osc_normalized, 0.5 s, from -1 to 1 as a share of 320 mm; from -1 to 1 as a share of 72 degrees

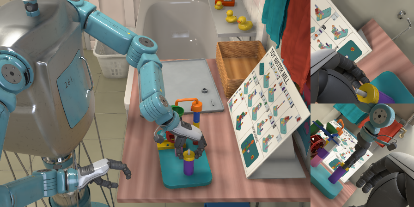R 310 -205 98, 60 30 -74, 66 34 67, 36, tips 15 21 125, 21 72 125, 5 73 126. L 508 -74 102, 0 0 -100, -95 -30 0, 34, tips 15 -20 125, 22 -68 126, 4 -69 125. Base. Camera 578 -925 930, -16 79 -59, 98 18 -4

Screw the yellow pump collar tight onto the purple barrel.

[0.000, 0.000, 0.000, 0.000, 0.000, 0.000, 0.25, 0.000, 0.000, 0.000, 0.000, 0.000, 0.000, 0.000, 0.000, 0.000, -0.011, -0.001, -0.003, 0.001, 0.007, -0.781, 0.67, 0.004, -0.047, -0.011, -0.002, 0.021, -0.007, 0.000, 0.017, -0.002, 0.000, 0.000, 0.000]
